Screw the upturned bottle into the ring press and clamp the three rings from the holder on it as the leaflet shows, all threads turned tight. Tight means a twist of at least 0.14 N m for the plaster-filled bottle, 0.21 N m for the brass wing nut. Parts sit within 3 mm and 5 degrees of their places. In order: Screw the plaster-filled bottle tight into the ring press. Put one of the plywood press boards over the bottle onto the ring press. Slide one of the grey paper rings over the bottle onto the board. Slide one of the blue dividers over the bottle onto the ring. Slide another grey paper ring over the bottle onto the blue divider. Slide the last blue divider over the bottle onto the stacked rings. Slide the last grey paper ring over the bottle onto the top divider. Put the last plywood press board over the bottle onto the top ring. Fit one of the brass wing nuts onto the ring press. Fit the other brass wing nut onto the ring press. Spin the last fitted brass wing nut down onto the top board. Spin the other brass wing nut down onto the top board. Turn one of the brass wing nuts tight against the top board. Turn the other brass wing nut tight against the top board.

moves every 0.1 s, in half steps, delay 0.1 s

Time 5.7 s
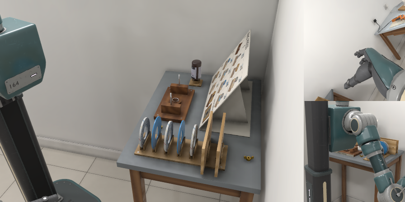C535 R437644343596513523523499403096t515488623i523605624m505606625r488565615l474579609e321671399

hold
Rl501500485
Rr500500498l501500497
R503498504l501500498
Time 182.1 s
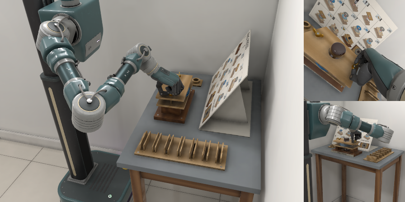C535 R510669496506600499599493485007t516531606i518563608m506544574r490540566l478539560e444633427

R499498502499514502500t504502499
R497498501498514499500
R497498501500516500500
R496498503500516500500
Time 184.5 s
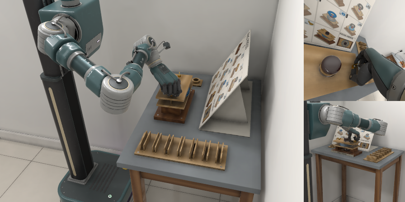C535 R510669496504600495568493427007t517531606i518563608m506544574r490540566l478539560e465625439

R496500503500532500500t506505498e534442522
R496500503500524500500e521462516
R496500503500518500500t506505498e514478512
R496498503499516502500e513482514
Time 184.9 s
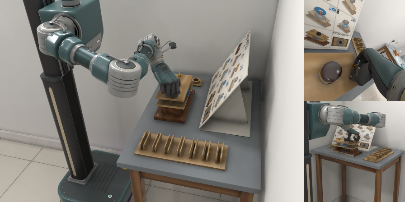C535 R510669496503600494552493415007t517531606i518563608m506544574r490540566l478539560e472614443

R496498503499516502500i500495499e511486510
R496498503500516500500e511482510
R496498503500516500500
R496500503500516500500t507505498e510488512
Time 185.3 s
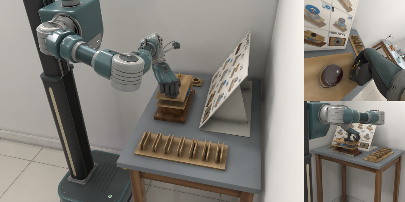C535 R510668496502600493543493410007t517531606i518563608m506544574r490540566l478539560e474610445

R496500503500516500500e510484512
R496500503500516500500
R496500503499516502500e510488512
R496500503499518502500
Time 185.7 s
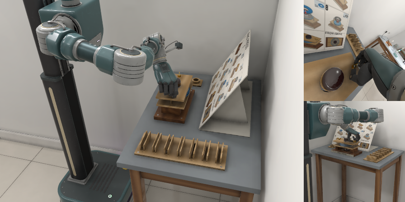C535 R510668496502600493535493407007t517531607i518563608m506544574r490540566l478539560e476607447

R496500503500528500500e513480518
R495500504500536500500e515482523
R495498504500534500500t508506498i500496498e514478521
R495500504500526500500
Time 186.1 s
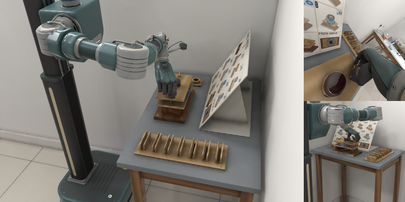C535 R510668496501600492519492402007t517531607i518562608m506544574r490540566l478539560e478603451

R496500503500516500500
R496498503
hold
R499500502500500500500
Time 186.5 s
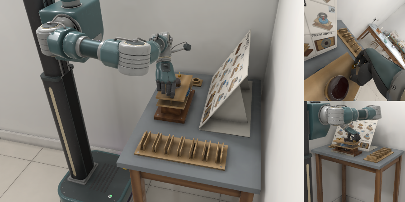C535 R510668497501600492508492401007t516531607i518563608m506544574r490540566l478539560e479603453

Rt509506498
Ri499495498
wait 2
R498498504500498500500e501492498
R498498504500490500500e500478500
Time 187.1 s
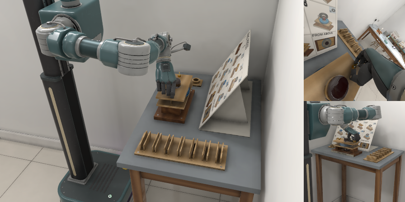C535 R510668496501600492509492401007t516531607i518562608m506544574r490540566l478539560e479602452

R499494502500478500500t510506498e498460499
R499488502502468501500e491450491
R502476505502462501500e488446489
R504460513502458501500t506505497i500496497
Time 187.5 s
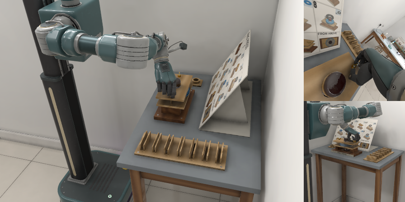C535 R509668496502600493524493403007t520531607i518562608m506544574r490540566l478539560e479596452

R511442535500454500500
R519436555500452500500t501506496i499500499
R526452581500450500500t494499500i499503501
R531466597500448500500t493497502i499503502e522478545
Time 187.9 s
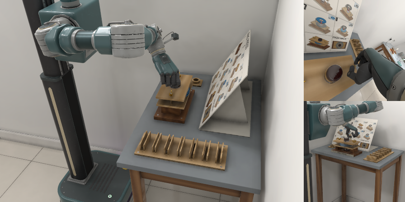C535 R512659502503600494553494415001t525535604i518559606m506544574r490540566l478539560e477587451

R531488609500448500500t494496502e529488558
R531506609501450498500i500501501e529498562
R527524595501456498500
R521532576502464501500
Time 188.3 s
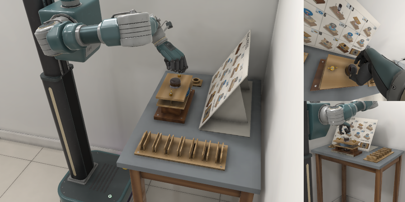C535 R518655522505600496579493439005t518532606i518562608m506544574r490540566l478539560e482584463

R513530549502478501500t499500500
R506524528501488498500
R502514510501494498500
R498506504
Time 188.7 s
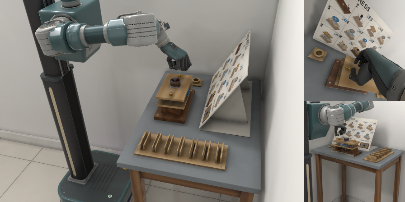C535 R522661533506600497589494454006t518532606i518562608m506544574r490540566l478539560e486587469

hold
hold
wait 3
R500500500
hold
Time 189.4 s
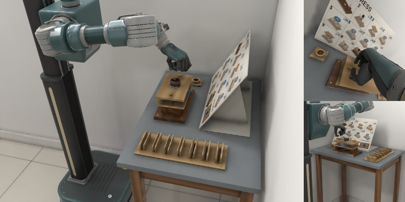C535 R522662533506600497589494455006t517532606i518562608m506544574r490540566l478539560e486588469

hold
hold
R496510503500510500500
R495522504500520500500
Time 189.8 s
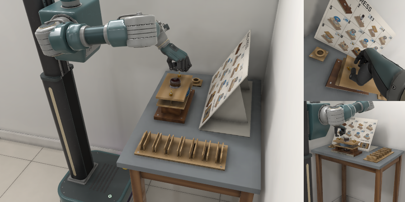C535 R522662533506600497589494455006t517532606i518562608m506544574r490540566l478539560e486588469

R495530504500522500500
R496528503498518499500
R497518501498516499500e507510522
R497510501500518500500e506514519
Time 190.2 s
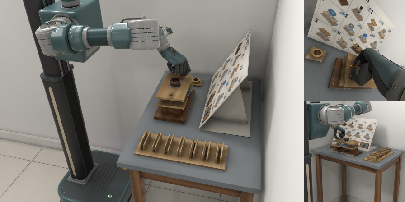C535 R522667533505600496582493443006t517532606i518562608m506544574r490540566l478539560e487592472

R498502504500538500500e509546522
R498500504500560500500
R498500504500572500500
R498498504500574500500e507564539
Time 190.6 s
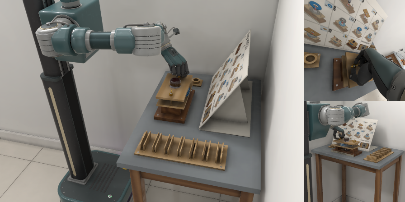C535 R522668533504600495561494421006t517532606i518562608m506544574r490540566l478539560e489599477

R496502503500564500500e506540541
R497502501498552499500e505504539
R497498501498542499500e506474537
R497500501500538500500e504480527
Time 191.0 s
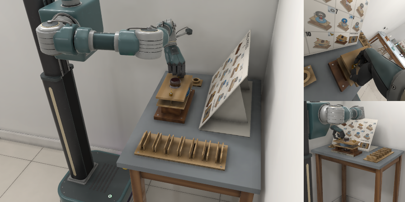C535 R521668534502600493524493403006t516531607i518562608m506544574r490540566l478539560e491606485

R497500501500528500500t503500500i499500500
R496500500500516500500
Rt506500500
Rt506500499
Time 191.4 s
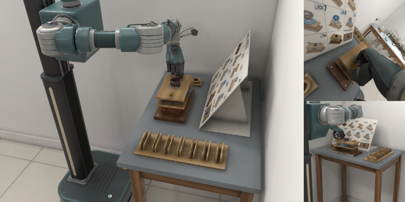C535 R522668534501600493507493401007t514531607i518563608m506544574r490540566l478539560e491603489

Rt507501499
Rt507501499
Rt507501499
Rt507501499
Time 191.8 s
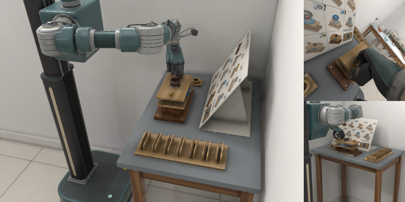C535 R521668534501600493507493401007t516531606i518562608m506544574r490540566l478539560e491604489

Rt507501499i498500500
hold
hold
hold
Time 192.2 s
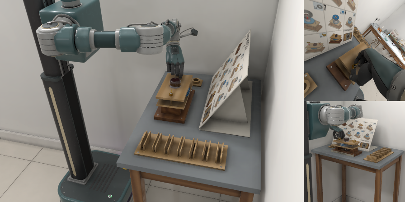C535 R521668534501600493508493401007t517531606i518562608m506544574r490540566l478539560e491604489

R497498501500494500500
R496498498502486501500
R496494498502472501500t506502499
R498486499502460501500
